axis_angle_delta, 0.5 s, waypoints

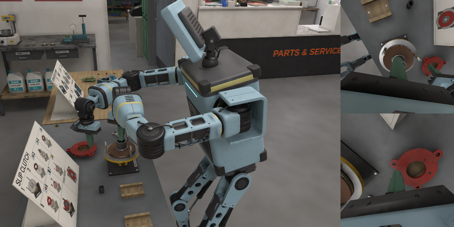R 574 -159 68, -4 2 -100, 87 -49 -4, 0. L 433 -7 177, 6 -3 -100, 86 -50 7, 0. Base. Camera 504 1136 855, -22 -87 -44, -97 24 2

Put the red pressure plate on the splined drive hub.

right position: 0.4 -0.3 -0.3; rotation: 0.52 0.84 -0.17 0.3; gripper: 0.0
left position: 0.5 -0.4 -0.2; rotation: 0.54 0.84 -0.02 0.3
base: 8.1 -6.1 0.0
